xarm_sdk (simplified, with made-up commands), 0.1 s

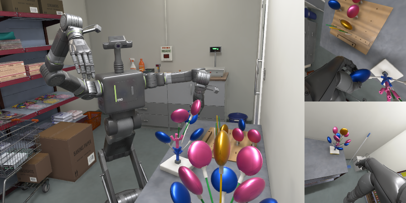R 519 -322 1409, -1 0 -100, 100 0 -1, 96, tips 15 -12 123, 21 106 124, 4 106 125, -13 107 122, -28 104 102. L 409 271 1078, -5 -69 -72, 33 -70 64, 28, tips 15 -24 126, 22 -68 125, 5 -67 124, -10 -40 66, -22 -39 60. Base. Camera 1467 -534 1547, -85 44 -28, 47 88 -6
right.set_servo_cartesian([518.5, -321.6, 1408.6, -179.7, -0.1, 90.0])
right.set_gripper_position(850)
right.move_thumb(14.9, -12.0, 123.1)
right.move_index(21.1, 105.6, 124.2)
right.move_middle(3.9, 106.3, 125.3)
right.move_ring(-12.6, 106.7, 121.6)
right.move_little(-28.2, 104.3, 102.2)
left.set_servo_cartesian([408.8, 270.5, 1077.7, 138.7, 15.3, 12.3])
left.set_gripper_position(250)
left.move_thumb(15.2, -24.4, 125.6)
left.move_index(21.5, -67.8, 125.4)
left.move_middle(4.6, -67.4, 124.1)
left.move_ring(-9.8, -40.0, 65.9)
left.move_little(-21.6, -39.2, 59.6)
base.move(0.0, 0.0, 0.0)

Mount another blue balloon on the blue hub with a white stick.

right.set_servo_cartesian([518.7, -321.4, 1408.5, -179.7, -0.1, 90.0])
left.set_servo_cartesian([409.7, 267.4, 1072.4, 138.7, 15.4, 12.3])
left.set_gripper_position(117)
left.move_thumb(16.4, -39.5, 122.5)
left.move_index(21.0, -60.1, 123.9)
left.move_middle(4.7, -62.2, 122.4)
left.move_ring(-9.8, -40.1, 65.3)
left.move_little(-21.2, -39.1, 58.9)
base.move(0.1, 0.1, 0.0)
